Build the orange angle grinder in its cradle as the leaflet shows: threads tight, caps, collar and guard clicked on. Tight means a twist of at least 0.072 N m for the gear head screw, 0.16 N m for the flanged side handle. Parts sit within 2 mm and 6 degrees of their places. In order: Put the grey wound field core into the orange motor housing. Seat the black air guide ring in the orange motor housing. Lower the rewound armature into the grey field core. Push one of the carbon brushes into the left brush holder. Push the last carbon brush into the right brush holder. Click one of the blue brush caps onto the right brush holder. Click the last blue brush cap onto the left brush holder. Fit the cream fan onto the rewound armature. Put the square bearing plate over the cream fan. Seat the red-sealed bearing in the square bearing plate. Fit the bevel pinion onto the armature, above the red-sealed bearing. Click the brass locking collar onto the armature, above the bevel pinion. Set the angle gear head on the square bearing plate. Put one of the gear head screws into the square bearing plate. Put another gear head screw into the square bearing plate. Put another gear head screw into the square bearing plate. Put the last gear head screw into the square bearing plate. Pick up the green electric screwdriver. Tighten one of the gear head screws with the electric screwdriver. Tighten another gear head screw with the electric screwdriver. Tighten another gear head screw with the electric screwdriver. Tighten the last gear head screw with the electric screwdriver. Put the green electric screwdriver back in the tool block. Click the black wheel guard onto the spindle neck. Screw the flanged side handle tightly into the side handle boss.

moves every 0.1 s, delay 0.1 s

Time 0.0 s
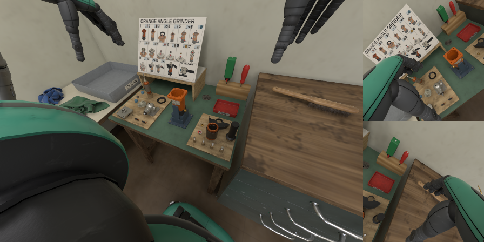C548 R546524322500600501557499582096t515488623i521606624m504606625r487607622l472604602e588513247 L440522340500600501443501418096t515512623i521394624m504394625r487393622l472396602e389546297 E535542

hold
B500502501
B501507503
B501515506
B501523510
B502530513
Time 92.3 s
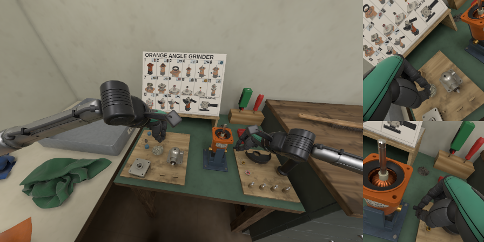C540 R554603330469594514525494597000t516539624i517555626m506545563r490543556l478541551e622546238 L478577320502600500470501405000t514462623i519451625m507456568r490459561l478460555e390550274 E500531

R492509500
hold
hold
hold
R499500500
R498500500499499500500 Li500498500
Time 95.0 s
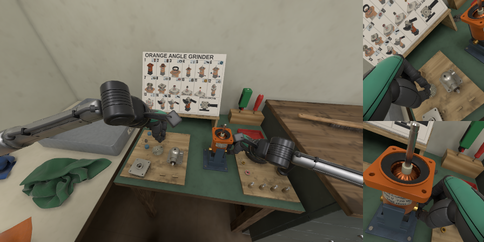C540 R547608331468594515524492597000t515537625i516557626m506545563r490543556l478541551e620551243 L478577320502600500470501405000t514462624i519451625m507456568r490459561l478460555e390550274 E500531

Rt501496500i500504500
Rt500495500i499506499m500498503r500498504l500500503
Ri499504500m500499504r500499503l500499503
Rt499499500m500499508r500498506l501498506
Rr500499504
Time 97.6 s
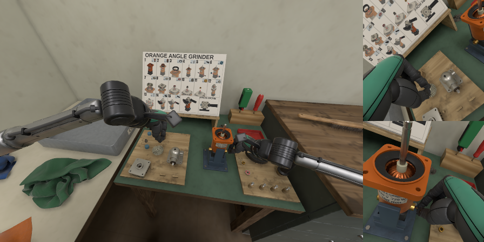C540 R548608331468594515524492597000t515543624i517553626m507543570r490540562l479540556e620551242 L478577320502600500470501405000t514462623i519450625m507456568r490459561l478460555e390550274 E500531

R498500500m500500497r500500497l501501498
Rt502507498i501492498m500500497r500501497l500500498
Rt501505498i500494498m500500497l500500498
Rm500501498r500502499
R505498500500499500500m500501500 L492494499500498500500
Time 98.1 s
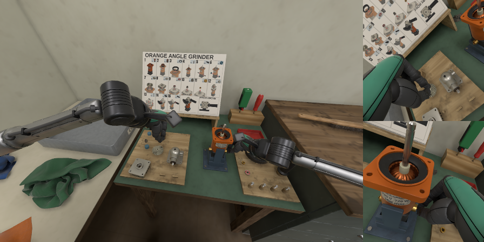C540 R547608331468594515524492597000t514543624i516553626m507543566r490541558l479541553e620551243 L478577321502600500470501405000t514461623i519450625m507456568r490459561l478460555e390550274 E500531

R513495501501498499500r499501501l500500501 L482486499500494500500
R516484505503496498500t501502500i500497499m500500502r499500502 L467480498500490500500
R514472511504493496500t501491501i500507500m500499505r500499504l500500503 L454479496500487500500
R507460519506489494500t501482501i499516500m500499507r500500504l500499503 L444480495500485500500
R500452527508486493500t501481500i499517500m500500503r500501504 L438483495499484500500
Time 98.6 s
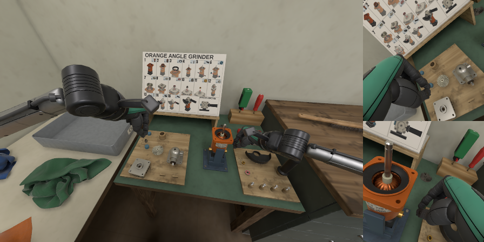C540 R553597336472594518513486598002t515535625i516560626m507543571r490541562l478540556e621546240 L459568319502600501489501401000t514461623i519450625m507456568r490459561l478460555e379544262 E500531

R488452533509485492500t500487499m500500502r500500502l500500502 L440486495499484500500
R475457535508485492500m500500502r500500502 L447489496500486500500
R464465535508485492500l501500502e480512544 L458492497500489500500
R456473534508485491500r500499501e475510547 L470494498499492500500
R449482532508485491500r500499501e469510548 L483497499
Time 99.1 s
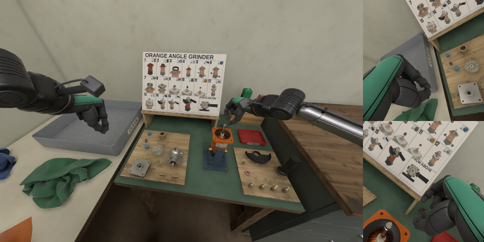C540 R542577353480595524485473595020t515522624i515572626m507543574r490542565l478540558e616549254 L434563317502600501511501401000t514461623i519450625m507456568r490459561l478460555e370538244 E500531

R445489530508485491500l500499501e465509546 L494499500500499501500
R443496526508485490500r500499501e462507542
R441501524508486490500e459505539
R440505521507486490500e457503535
R440510519507485490500e455502531
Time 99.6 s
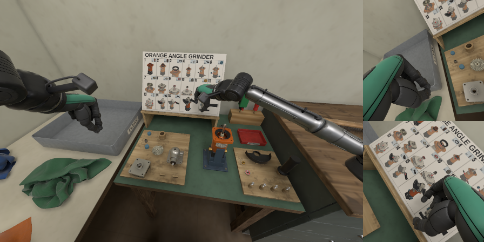C540 R512573367489594532454467583021t515522624i515572626m507543574r490540566l478539559e597553278 L432562317501600501513501401000t514461623i519450625m507456568r490459561l478460555e369536241 E500531

R440515517507485490500e454501526
R441520514506486489500e452500522
R442524511506486489500e450500518
R442528508505485489500 Li499499500
R445533504505485489500 Lt500496499
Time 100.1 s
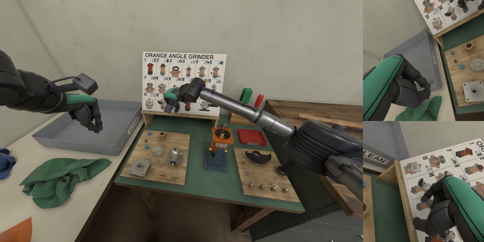C540 R480583376499592540428472563021t515522624i515572626m507543574r490540566l478539559e571553292 L432562317501600501513501401000t514461623i519450625m507456568r490459561l478460555e369537241 E500531

R448538500505486489500 Li500499500
R452543496505486489500 Li500499500
R456547492504486488500
R465546490504487489500
R474542488503489490500
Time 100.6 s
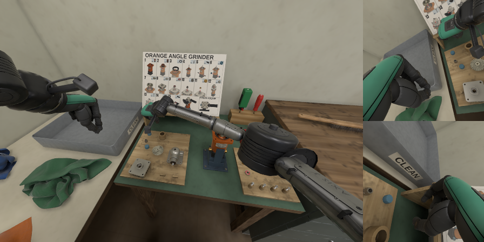C540 R455604375507588547409487540021t515522624i515572626m507543574r490540566l478539559e543555293 L432562317501600501513501401000t514461624i518450625m507456568r490459561l478460555e369537241 E500531

R484535490502493493500
R492527493501496497500
R498516497501498499500
R500507499
hold
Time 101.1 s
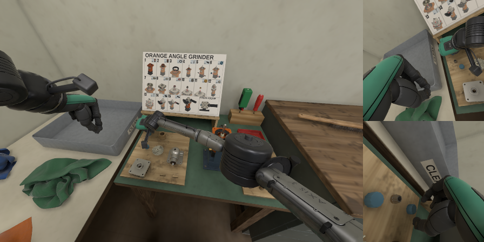C540 R448618371510586550405494530021t515522624i515572626m507543574r490540566l478539559e531560289 L432562317501600501513501401000t514461624i518450625m507456568r490459561l478460555e369537241 E500531

hold
R500505501
R500510502
R500511501 Li500498500
R500509500
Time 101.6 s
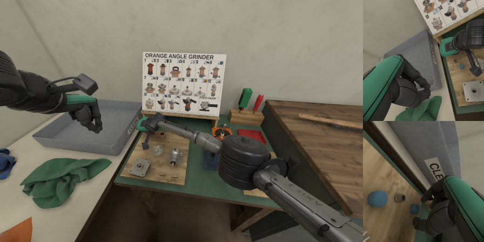C540 R448621372510586550405494530021t515522624i515572626m507543574r490540566l478539559e529561288 L432562317501600501513501401000t514461624i518450625m507456568r490459561l478460555e369537241 E500531

hold
R500501500
Lt500497498i500498500
Rt500505500i500493499 Li500498500
Rt500511500i500488500 Li500498500
Rt500511500i501488500 Li500498500
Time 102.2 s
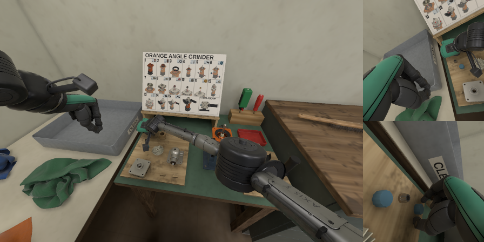C540 R448623372510586550405494530016t515525624i515568625m507543574r490540566l478539559e528562287 L432562317501600501513501401000t514462623i518450625m507456568r490459561l478460555e369537241 E500531

Rt500510500i500495500 Li500498500
Rt500503499i501494498 Li500498500
Rt501512495i502485494m500500498r500500498l501501498 Li500498500
Rt502521492i504476490m500500497r500500497 Li500498500
Rt503525490i504476490m500500497r500500497l501501497 Li500498500
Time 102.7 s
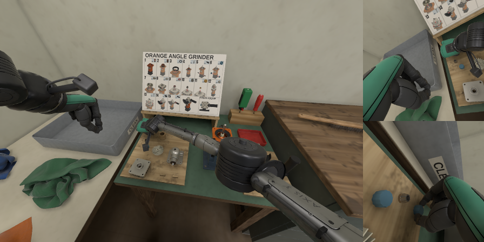C540 R448623372510586550405494530008t515530624i516561625m507543573r490540565l479539558e528562288 L432562317501600501513501401000t514462623i518451625m507456568r490459561l478460555e369537241 E500531

Rm500500497r500500497 Li500498500
Rm500500497r500500497l500500498 Li500498500
R501503499500501500500t509522492i493477489m500500497r500500497l500500498 Li500498500
Rt514519494i491479489m500500497r500500497l500500498 Li500498500
Rt518518494i494478489m500500497r500501497l500501498 Li500498500
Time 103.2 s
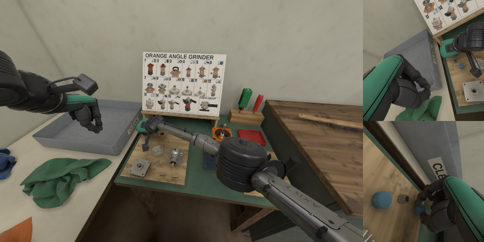C540 R448622372510586550405493531000t509540620i522552623m507543568r490540560l479540555e528562288 L432563317501600501513501401000t514462623i518451625m507456568r490459561l478460555e369537241 E500531

Rt505510497i500490496m500500497r500501497l500501498 Lt501496499i500498500
R500499500t506514495i501488495m500500497l500501498 Li500498500
Rt505495503i498509503m499500509r500499508l501498507 Li500498500
Rt506504500i499500500m500500507r500500506l501498505 Lt500496499i500498500
Rt505494504i498509504m500500506r500500504l500499503 Li500498500
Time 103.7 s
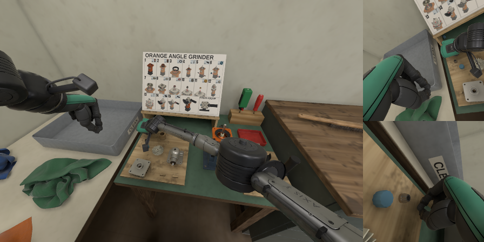C540 R449623372510586550405493531000t511541622i518550623m506543570r490540562l479539556e528562288 L432562317501600501513501401000t515462623i518451625m507456568r490459561l478460555e369537241 E500531

Ri498506502m500501503r500500502l500500502 Li500498500
hold
Ri499502500r500500502
R500494495499503500500e507496504
R500487489498508500500e513494507
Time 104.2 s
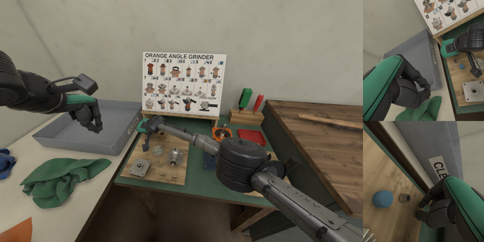C540 R448622371511586550406494532000t515537625i516557625m506544574r490540566l479539559e529561288 L432562317501600501513501401000t514462623i519451625m507456568r490459561l478460555e369537241 E500531

R501490491499507500500e510496505
hold
R500500500500501500500
hold
hold
